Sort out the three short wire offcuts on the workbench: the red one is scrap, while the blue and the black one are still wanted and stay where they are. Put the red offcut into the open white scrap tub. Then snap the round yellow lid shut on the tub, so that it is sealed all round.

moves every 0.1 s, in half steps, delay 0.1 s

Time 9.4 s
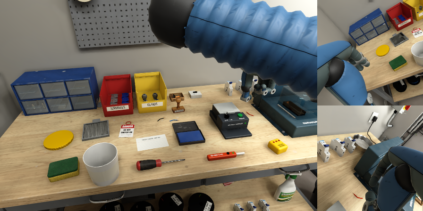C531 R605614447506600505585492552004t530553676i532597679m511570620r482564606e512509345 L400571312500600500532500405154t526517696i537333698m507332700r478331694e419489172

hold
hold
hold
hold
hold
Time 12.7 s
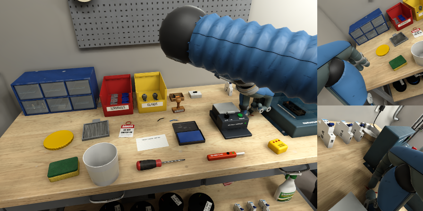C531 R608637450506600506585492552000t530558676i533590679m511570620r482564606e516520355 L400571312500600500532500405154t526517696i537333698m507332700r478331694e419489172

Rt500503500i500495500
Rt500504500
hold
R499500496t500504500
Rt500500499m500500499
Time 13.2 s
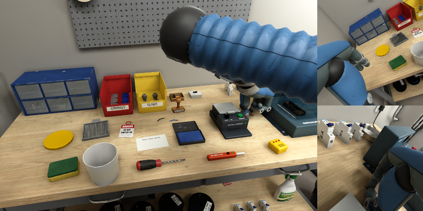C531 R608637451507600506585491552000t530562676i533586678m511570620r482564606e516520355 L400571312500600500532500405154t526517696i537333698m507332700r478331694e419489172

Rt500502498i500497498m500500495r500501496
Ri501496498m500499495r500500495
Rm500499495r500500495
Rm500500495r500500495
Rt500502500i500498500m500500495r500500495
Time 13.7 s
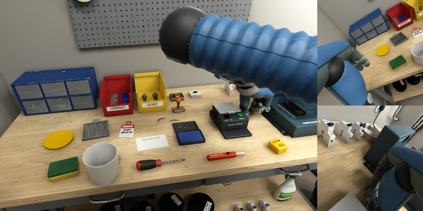C531 R608637450507600506585491552000t530563675i534584677m511569614r482565601e515521355 L400571312500600500532500405154t526517696i537333698m507332700r478331694e419489172

Rm500500495r500501496
Rm500500495r500501496
R502496496t500503499i500498499m500501496r500501497
R502490496m500502497r500502498
R502480496m500501500r500501500
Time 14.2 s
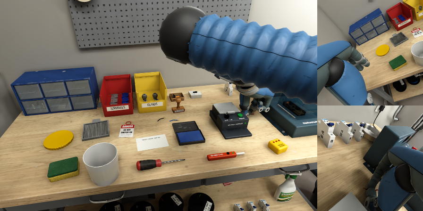C531 R608637450507600506585491552000t529563675i534584678m511570606r482566594e515520355 L400571312500600500532500405154t526517696i537333698m507332700r478331694e419489172

R501458497m500500502r500500502
R501436497t501503499
R501412497i501497499r500500501
R502400496t501504498m500500499r500501499e489468472
R502402499t501505498i501496498m500501498r500501498e490472473
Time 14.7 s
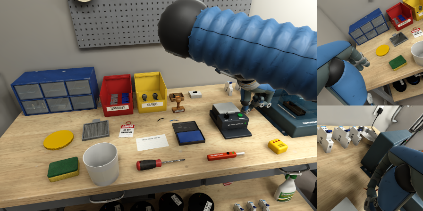C531 R608630450506600506585491552000t529563676i534584678m511570607r482567596e515516353 L400571312500600500532500405154t526517696i537333698m507332700r478331694e419489172

R502420496e490484478
R502448496t501506498i501495498m500501497r500501497e494496487
Re492510491
Rt501506497m500500497r500501497
hold
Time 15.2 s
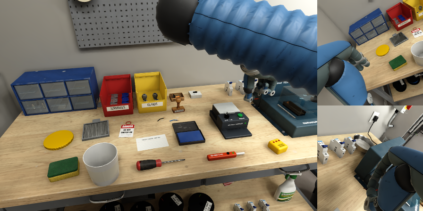C531 R608615450506600506585492552000t530564676i535583678m511572604r482568592e514509349 L400571312500600500532500405154t526517696i537333698m507332700r478331694e419489172

hold
R489476491
R475454483
R452424471500498500500
R436406461500496500500e460492414
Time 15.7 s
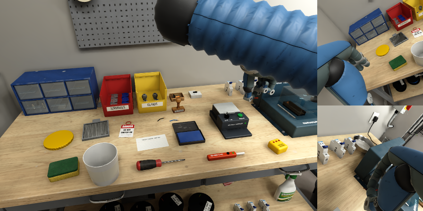C531 R606612449506600506585491552000t530564676i535583678m511572602r482569591e512507344 L400571312500600500532500405154t526517696i537333698m507332700r478331694e419489172

R417406450500490500500
R405418443498484501500
R406446445498478501500
R417472450496476501500e499430419
R425490456496476501500e524398441
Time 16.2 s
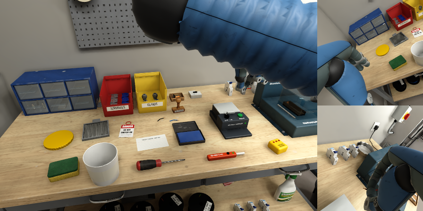C531 R588596440506600507580491559000t530564676i535583678m511572602r482569591e506500323 L400571312500600500532500405154t526517696i537333698m507332700r478331694e419489172

R421498456497472502500e547366452
R409498450495468503500e558362450
R397500441495462503500e564370448
R385500434495458503500e566384447
R377502433495454503500e565398450
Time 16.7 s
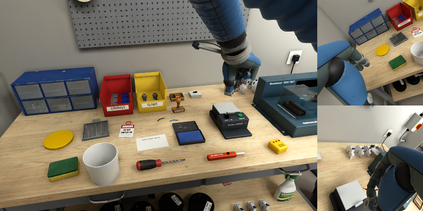C531 R571596430505600507566491575000t530564676i535583678m511572602r482569591e516473310 L400571312500600500532500405154t526517696i537333698m507332700r478331694e419489172

R373502431495452503500e562412457
R373502431493452504500e560424463
R376502431494454506500e555434471
R378504432494456506500e551444479
R388504435494458506500e544452487
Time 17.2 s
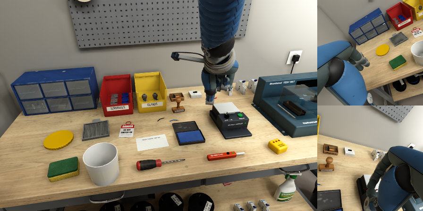C531 R545597417504600507539492592000t530564676i535583678m511572602r482569591e526459299 L399571312500600500532500405154t526517696i537333698m507332700r478331694e419489172

R394504441493460504500e540460495
R403502444493464504500e534466501
R411504448493466504500e530472506
R416502452493468504500e525476510
R421502456495470503500e520482513
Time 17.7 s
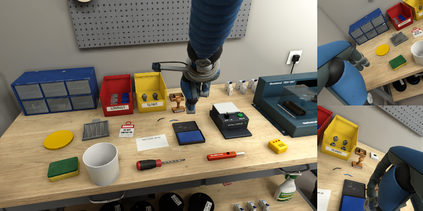C531 R524598405501600505513494599000t530564676i535583678m511572602r482569591e531454293 L399571312500600500532500405154t526517696i537333698m507332700r478331694e419489172

R425502459495472503500e516486513
R429502461497472502500e513488516
R429502461497472502500e511490517
R433504460497472502500e515488526
R431504461497472502500e534474555
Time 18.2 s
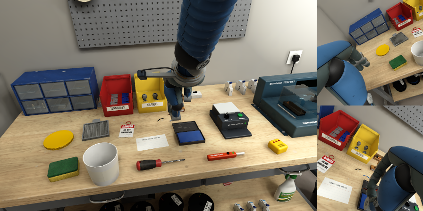C531 R508599397500600503494497600000t530564676i535583678m511572602r482569591e534451291 L399571311500600500532500405154t526517696i537333698m507332700r478331694e419489172

R434504462497474502500e547466579
R425502459498470504500e555464598
R410504451497466502500e554472611
R392504442495458503500e554480625
R381502435495456503500e532496606
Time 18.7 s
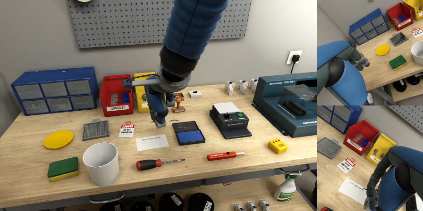C531 R492600388499600503474497596000t530564676i535583678m511572602r482569591e545444307 L399571312500600500532500405154t526517696i537333698m507332700r478331694e419489172

R377502433495454503500e506510575
R376502431496452505500t502507497i500495498m500501499e485522546
R376504431496452505500e472528530
R378502432496454505500e466532525
R390502438495458503500
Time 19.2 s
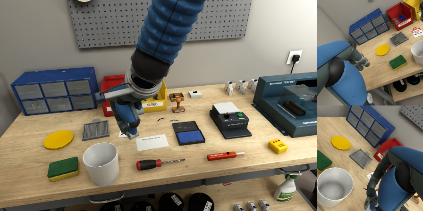C531 R469601376499600500447499585000t529564676i534583678m511572601r482569591e545446313 L399571312500600500532500405154t526517696i537333698m507332700r478331694e419489172

R408502448495466503500
R433500463498474504500
R462500479
hold
hold
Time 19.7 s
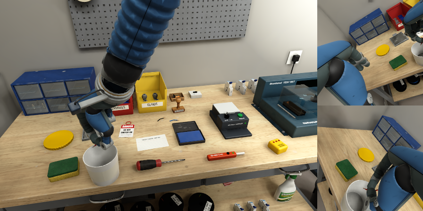C531 R450602365499600498429500570000t529564676i534583678m511573601r482569591e539450313 L399571311500600500532500405154t526517696i537333698m507332700r478331694e420489172

hold
hold
R506514501
R506530501
R507544503e485534568
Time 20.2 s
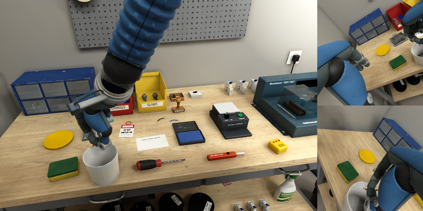C531 R450602365497600498429500570000t529564676i534583678m511573601r482569591e541450320 L399571311500600500532500405154t526517696i537333698m507332700r478331694e420489172

R505550504e481540570
R505546504498500501500e481540563
R506542501e482540557
R506528501e485532539
R504514499e487522520
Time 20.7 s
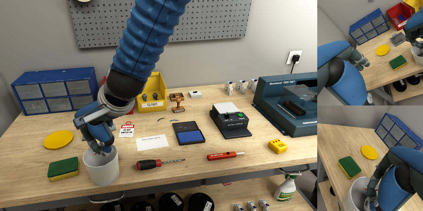C531 R450612366498600497429500570000t529564676i534583678m511573601r482569591e540456332 L399571312500600500532500405154t526517696i537333698m507332700r478331694e420489172

hold
hold
hold
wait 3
R507500503
hold
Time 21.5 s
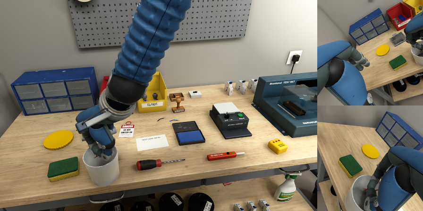C531 R450613366497600497429500570000t529564676i534583678m511573601r482569591e540456333 L399571312500600500532500405154t526517696i537333698m507332700r478331694e420489172

hold
hold
hold
Rt502504498i501498499
Rt500501500i500499500
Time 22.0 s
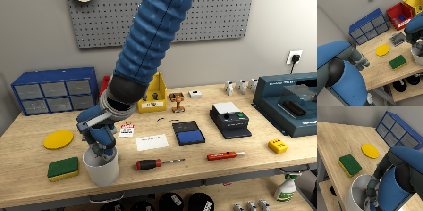C531 R451613366497600497429500570000t529564676i534583678m511573601r482569591e540457334 L399571312500600500532500405154t526517696i537333698m507332700r478331694e420489172

Rt500499500i500501500
Rt500497500i499503500
Rt500495500i499504500
Rt500492500i499510500m500500503r500498504
Rt500491500i499512500m500498510r500498508
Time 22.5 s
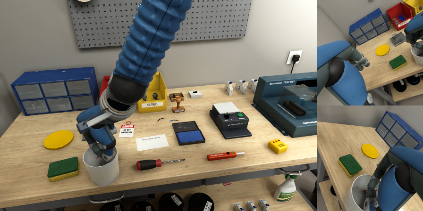C531 R451613366497600497429500570000t529560676i533587679m511573601r482569591e540457334 L399571311500600500532500405154t526517696i537333698m507332700r478331694e420489172

Rt500494500i499509500m500499507r500498508
Rm499500510r500499509
Rm499500509r500498508
Rm500500503
Rm500500503r500499503
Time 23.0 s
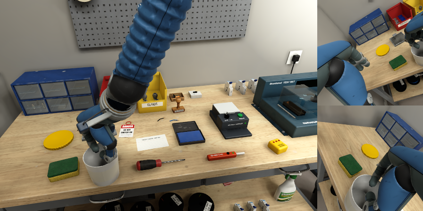C531 R451613366497600497429500570006t529552676i532598679m510571616r482565604e540457334 L399571311500600500532500405154t526517696i537333698m507332700r478331694e420489172

Rm500500503
Rm500500503
Rm500499502
Rm500499502
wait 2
R503474501t500493500i499507500
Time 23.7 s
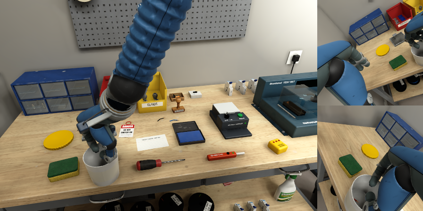C531 R451613366497600497429500570006t529552676i532598679m511570620r482564606e540457334 L399571311500600500532500405154t526517696i537333698m507332700r478331694e420489172

R503452501t500485501i497515502
R497438507t499483508i496519510
R491442511t497488509
R484450515502498499500t497493508
R480454518t498495504
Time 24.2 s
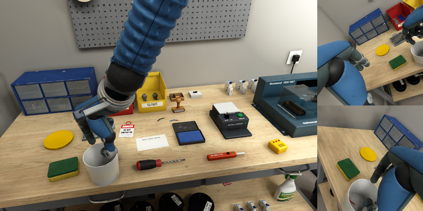C531 R450605367497600497429500570034t527534685i528618688m511570620r482564606e540451322 L400571311500600500532500405154t526517696i537333698m507332700r478331694e420489172

R462460530503496501500t498496502e414540351
R434472548503494501500t501500500e398572378
R408486568504492499500t501502499e393596432
R396502578505492497500t502501499e400606487
R389508583506492498500t501500500e417604531
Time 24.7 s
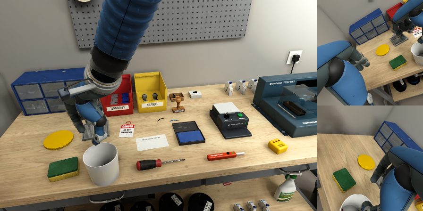C531 R438599375498600496425501567036t527532687i528618689m511570620r482564606e523462302 L399571311500600500532500405154t526517696i537333698m507332700r478331694e420489172

R389508585506492501500e428604555
R389506585507492503500e434610563
R387508584508492504500e437618568
R389516583508492504500e439632574
R391530581e444646582
